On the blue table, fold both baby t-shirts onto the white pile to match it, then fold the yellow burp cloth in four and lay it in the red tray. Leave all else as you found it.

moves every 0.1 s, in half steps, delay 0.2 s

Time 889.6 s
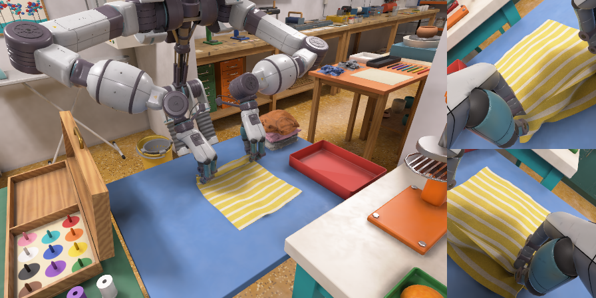C530 R480636443495600508562509422000t521554651i529570654m506567653e359531463 L520634470495600508457491590000t522447651i525429654m506436652e595567570

R499506502492500494500 L500506503492500494500
R499504502495500497500 L502504501
R500502500 L500504500498500499500
hold
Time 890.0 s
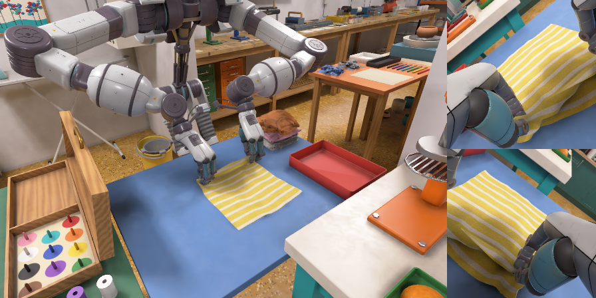C530 R480638443499600501562502422000t521554651i529570654m506567653e357533465 L520635470500600501457499590000t522447651i525429654m506436652e594570571

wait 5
R500502500
L500502500
R500504500
hold
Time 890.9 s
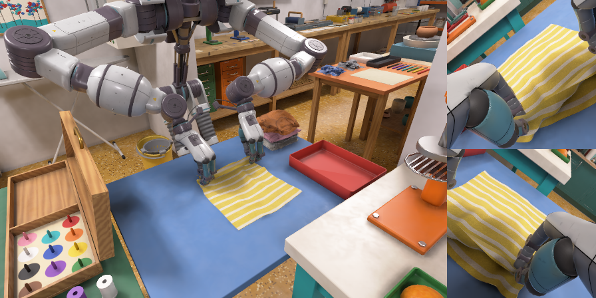C530 R480638443500600501563501422000t521554651i529570654m506567653e357534465 L520636470500600500457500590000t522447651i525429654m506436652e594570571

hold
R500502500 L500502500
hold
hold
R500502500
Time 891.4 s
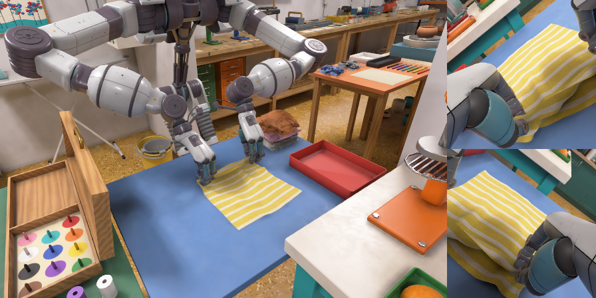C530 R480639443500600501563501422000t521554651i529570654m506567653e357534465 L520636470500600500457500590000t522447651i525429654m506436652e594570571

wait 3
R501502498498500499500t504525488i500480492m501494497 Lt503474489i504522491m501505498
R501502498497500498500t502513495i500487496m500497499 L500500500498500499500t501486495i504514495m501501500
R500500500497500498500t500497501i500497500m500503501 L500502500497500498500t499502501i504504499m500495502
R500500500497500498500t500491502i499501501m500504502 L499502502497500498500t498508502i502500500m500493502
R500502500497500498500t500489502i499503500m500506502 L499500502497500498500t497510502i501499500m499492502
